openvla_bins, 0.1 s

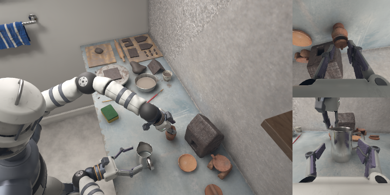R -48 260 887, 91 -28 31, 42 68 -60, 91. L 118 138 957, 48 37 80, -27 -80 53, 37. Camera 907, 0 -66 -75

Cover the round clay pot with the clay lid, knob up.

128 128 128 128 128 128 193 129 128 129 128 128 128 71
